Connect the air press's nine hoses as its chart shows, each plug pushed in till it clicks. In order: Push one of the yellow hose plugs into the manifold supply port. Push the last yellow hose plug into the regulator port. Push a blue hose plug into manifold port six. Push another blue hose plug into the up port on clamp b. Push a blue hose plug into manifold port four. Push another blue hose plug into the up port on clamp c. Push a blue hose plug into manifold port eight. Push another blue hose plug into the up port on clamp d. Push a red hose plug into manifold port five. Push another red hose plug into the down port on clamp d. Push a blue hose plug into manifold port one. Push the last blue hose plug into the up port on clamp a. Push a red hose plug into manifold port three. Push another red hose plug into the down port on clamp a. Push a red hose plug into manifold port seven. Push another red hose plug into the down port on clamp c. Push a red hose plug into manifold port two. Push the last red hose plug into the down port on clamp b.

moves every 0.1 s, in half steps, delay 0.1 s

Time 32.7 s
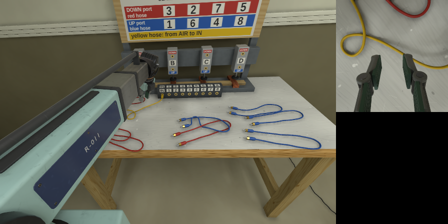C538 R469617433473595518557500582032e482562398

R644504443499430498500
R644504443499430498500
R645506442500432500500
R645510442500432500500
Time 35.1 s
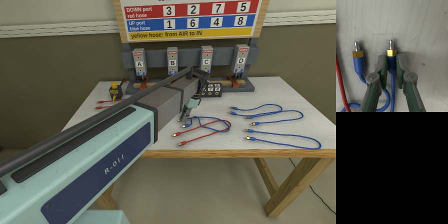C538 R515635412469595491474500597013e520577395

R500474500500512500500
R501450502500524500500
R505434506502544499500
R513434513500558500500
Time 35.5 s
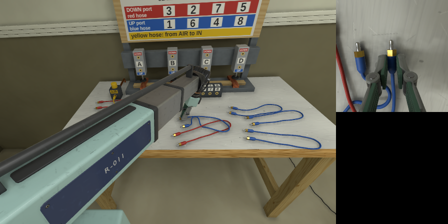C538 R515631412468595493480500598013e520574394

R527442522500568500500
R540450529500572500500
R548464536501572502500
R552478541502572499500
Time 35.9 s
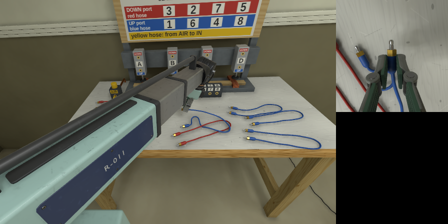C538 R520619416469595508525500597013e525563391

R556488544502572499500
R557496545500572500500
R557500545500572500500
R558504544500572500500
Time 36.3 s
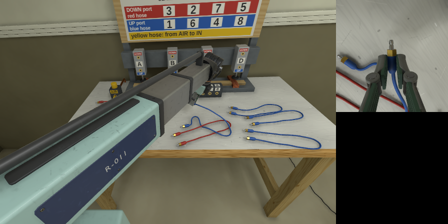C538 R530617424475595521565500576013e531562392

R557508545502572499500
R553510547502572499500
R550514551500572500500
R545518553500572500500
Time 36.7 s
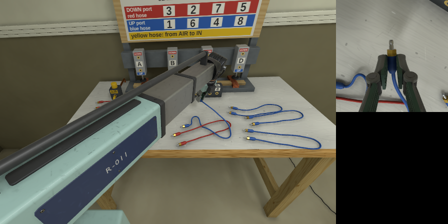C538 R539618431486595529589500545013e533563394

R539526559500566500500
R532534562502556499500
R523544567501536497500
R514548567
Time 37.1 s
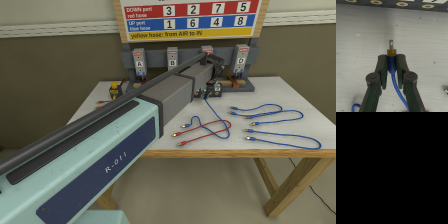C538 R547623442498595532600500505013e534567403

R506536546500506500500
hold
R500502504
hold
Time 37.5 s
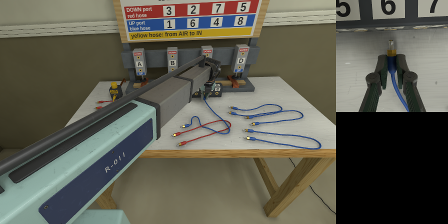C538 R548629451501595532600500496013e534572411

hold
R500500509500498500500
R500500518
R501500524
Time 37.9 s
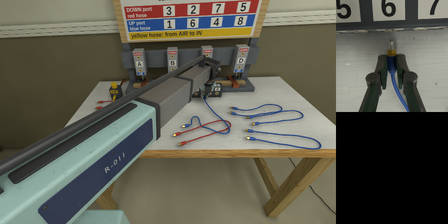C538 R548629452501595532600500497013e535572412

R501500524
R501500524
R501500524
R500498527
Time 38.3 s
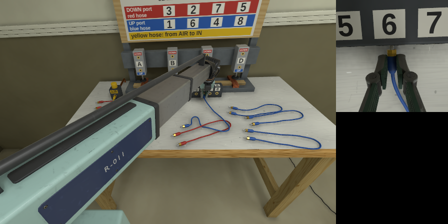C538 R549629456501595532600500497013e535572417

R501500529
hold
hold
R501500506
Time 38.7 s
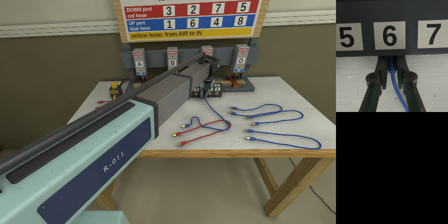C538 R549629458501595531600500497013e535572419

R500500500
R499500498
hold
hold
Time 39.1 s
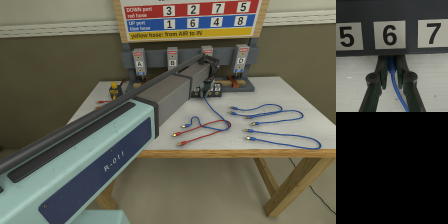C538 R549629458501595532600500497013e535572418

R500498500500500500514
hold
hold
hold
hold
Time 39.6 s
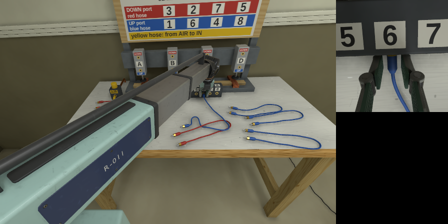C538 R549629458501595532600500497027e535572418

hold
R499488494500498500500
R498466483500492500500
R494448470501480502505
R486444455503462501500
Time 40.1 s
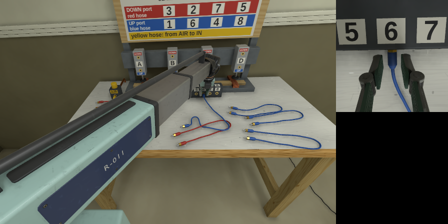C538 R548626456500595532600500500027e535570417

R480456443503448501500
R474470435503438501500
R469482430503434501500
R468492429504432503500
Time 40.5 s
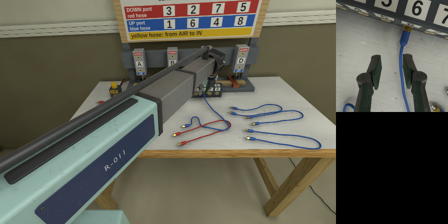C538 R544618444488594532593500537032e537562405

R468498429504432503500
R466502428504432503500
R467504427502432504500
R467504425502432504500
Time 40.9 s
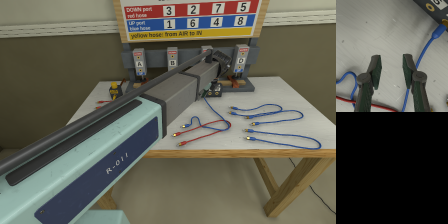C538 R538618431474593526569500572032e538563396

R467504427502432504500
R466504428502432504500
R467504427500432504500
R467506427500432504500
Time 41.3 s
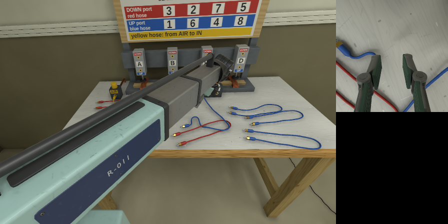C538 R532618419464592515538500593032e538564391

R466510428500432504500
R465516430500432504500
R465524439499438503500
R468534454499446503500
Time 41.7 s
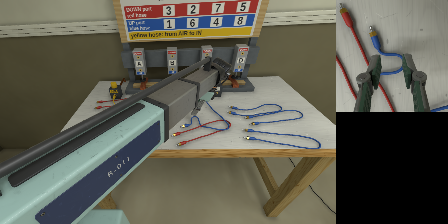C538 R525621405459591497491499600032e534567387

R476534470499460503500
R486522485498478501500
hold
hold
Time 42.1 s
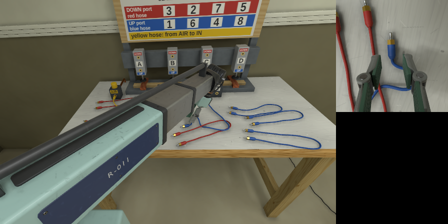C538 R522625401459591489474500596032e531570387

hold
hold
R489518496500498500500
R477534494
R474544493
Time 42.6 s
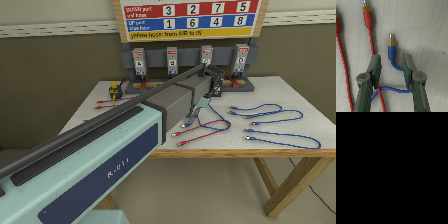C538 R521627400460591488473500596032e530571387

R481540494500498500500
R491532496
R497522499
hold
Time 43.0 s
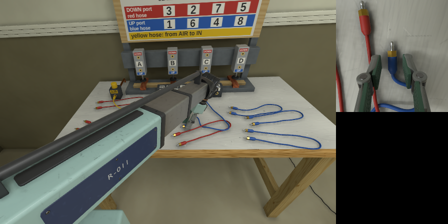C538 R518634399460591488472500596032e527578386

R500504500500500500468
hold
hold
hold
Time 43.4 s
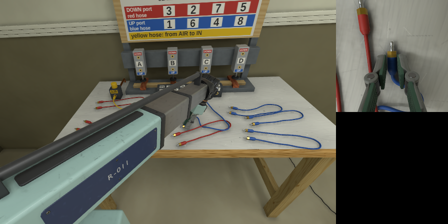C538 R518635399460591488472500596013e527579386

hold
hold
R500472500500508500500
R499446503500520500500
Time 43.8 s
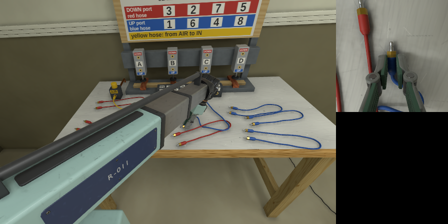C538 R518634399459591488473500596013e527578386

R498420505500536500500
R495412512500550500500
R493410526500560500500
R487414540501564502500
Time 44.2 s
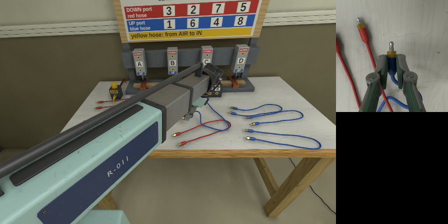C538 R517621401458591498496501600013e527568383

R482426558501566502500
R478438572501566502500
R474454582500566500500
R473464588502566499500
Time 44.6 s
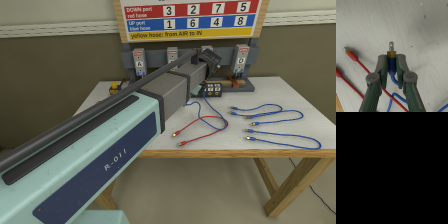C538 R514607414462591517541501591013e522554383

R472472590502566499500
R473474592502568499500
R473474592500568500500
R473474592501566502500
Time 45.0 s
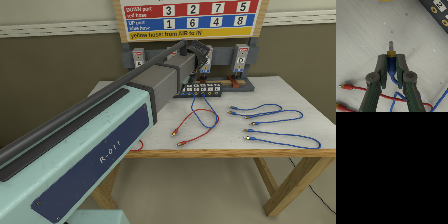C538 R509602430473591531575500566013e512550391

R473476592503566501500
R477480592502566499500
R481482595500566500500
R484486598500566500500
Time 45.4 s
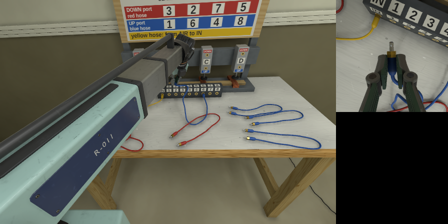C538 R504598447487591540595500531013e502547402

R491492601500560500500
R494496604502550499500
R498498598502530499500
R499500586500514500500
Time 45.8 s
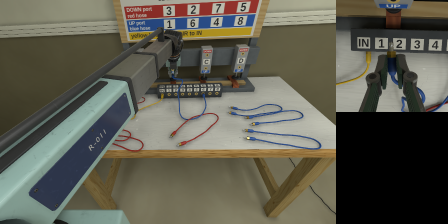C538 R503597464500591542600500501013e495546414

R500502554
hold
R500500504
hold
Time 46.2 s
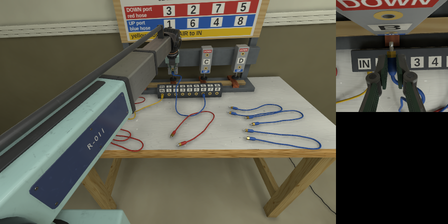C538 R503597473501591542600500497013e494546425

hold
R500500509
R500500518
R501500524
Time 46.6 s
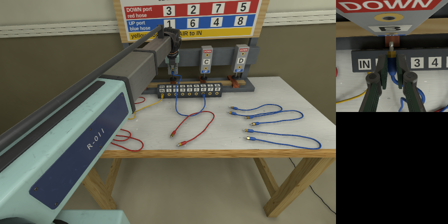C538 R503597474501591542600500497013e495546427

R501502524
R501500524
R501500524
R500500527
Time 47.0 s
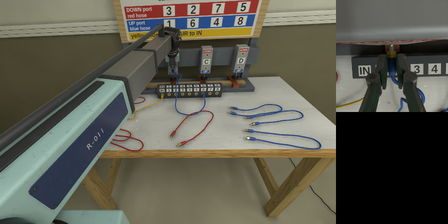C538 R503597478501591541600500497013e495546431

R501500529503500501500
R500502527
R501502520
R500502509
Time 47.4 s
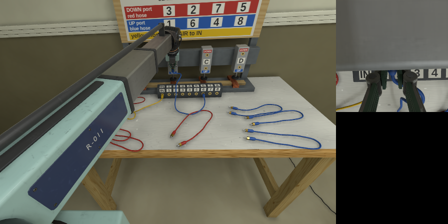C538 R503597480501591541600500497013e495546433

R500500500
hold
R500500500
hold
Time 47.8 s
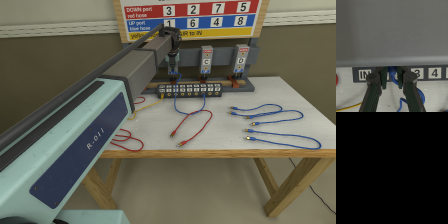C538 R503597480501591542600500497013e495546432

hold
R498500501500500500514
hold
hold
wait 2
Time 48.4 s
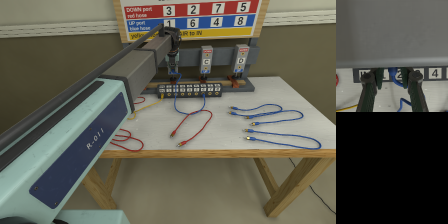C538 R503597480501591542600500497027e495546432

hold
R503488492
R505464479500496500500
R521444458500488500505
R551440436497478499500
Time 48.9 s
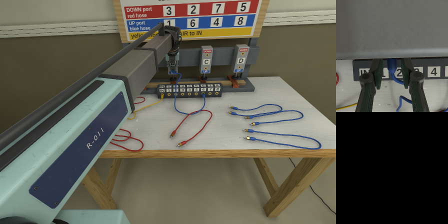C538 R504593477500591542600500499027e497541429

R583454420497468499500
R607478414496462500500
R619496415497458499500
R622506418496458500500
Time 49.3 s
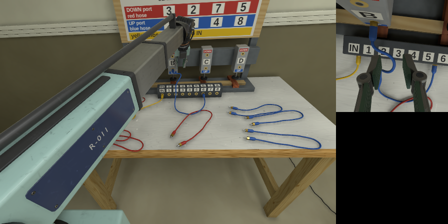C538 R519586463493592540598500519032e516536417

R623514420497458499500
R621522421497458499500
R619534422496458497500
R619546424496458497500
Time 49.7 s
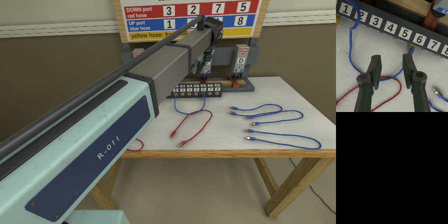C538 R541589449483592535590500544032e540539407

R615558426496458497500
R611570426496460497500
R607574428496460496500
R605576429496458496500
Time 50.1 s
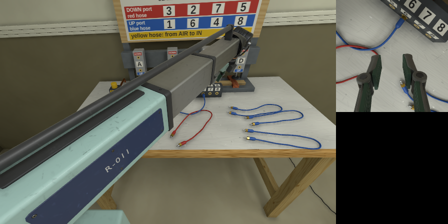C538 R562600435476593528575500566032e562549399

R604578431496458496500
R603584432496458497500
R586586443498462496500
R556586460498470496500
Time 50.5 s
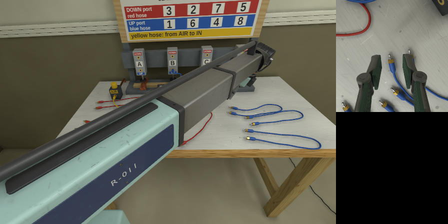C538 R581614422472594519556500583032e581561394

R528568479498480496500
R510540493
hold
hold
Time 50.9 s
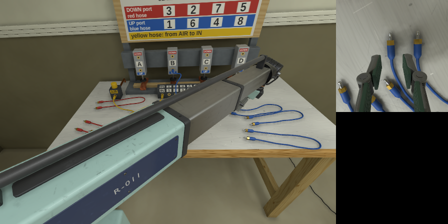C538 R586625419471595515545500589032e584569393

hold
R490518503
R483538506500498500500
R481548507
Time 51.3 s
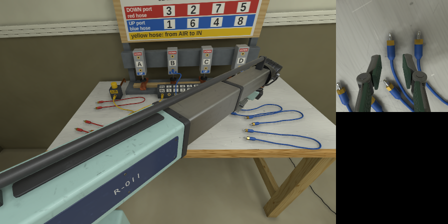C538 R585628419471595515545500589032e583572394

R488542506
R493530504
R496520502
R498512501
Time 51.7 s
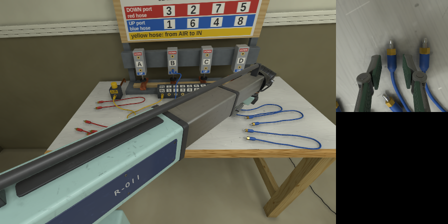C538 R583634420471595515545500589032e581576394

R500504500500500500468
hold
hold
hold
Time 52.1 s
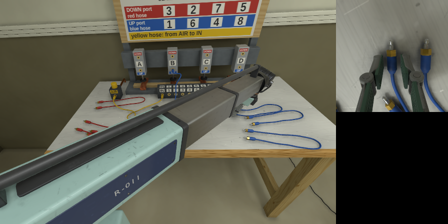C538 R583635420471595515545500590016e581578394

hold
hold
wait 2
R498470501500508500500
R491438505500518500500
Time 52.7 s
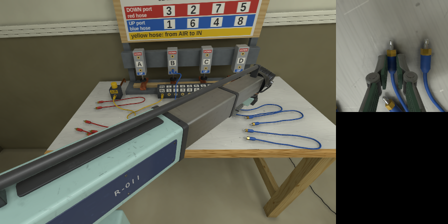C538 R583635420471595515545500589013e581578394

R465410511500536500500
R432408521500554500500
R396432533500566500500
R372464540501570502500
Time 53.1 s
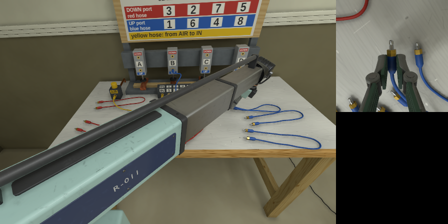C538 R577622422475595520561500579013e574566393

R359490545501572502500
R355500546501572502500
R354506549500574500500
R360512555500572500500
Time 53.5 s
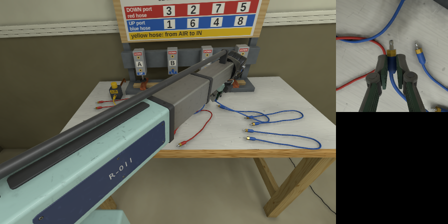C538 R550617431487595530592500539013e538562394

R381528569500566500500
R406544581501554502500
R444556584501534502500
R473556574501516502500
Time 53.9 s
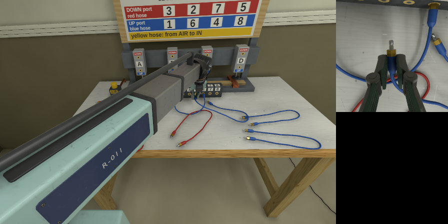C538 R529623443500595532600500502013e517568405

R493538548
hold
hold
hold
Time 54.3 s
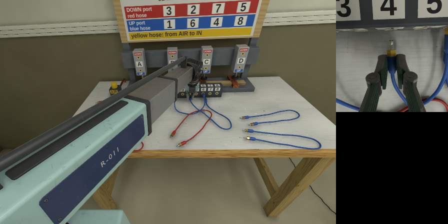C538 R527629452500595532600500497013e516572411

hold
hold
hold
R499500503
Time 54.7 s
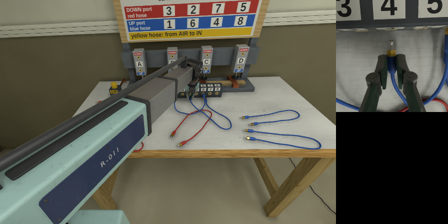C538 R527629451500595532600500498013e516572411

R501500511500502500500
R501500520
R501500524
R501500524
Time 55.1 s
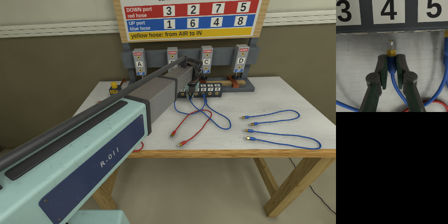C538 R527629454501595532600500497013e516572414

R500500522
R501500524
R500498527502500499500
R501500529
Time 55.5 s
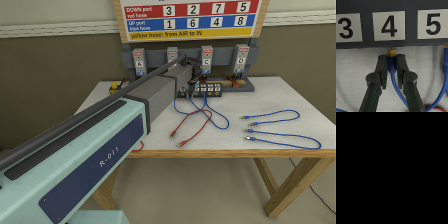C538 R528629457501595532600500497013e516572417

R501500524
hold
R501500506
R500500500
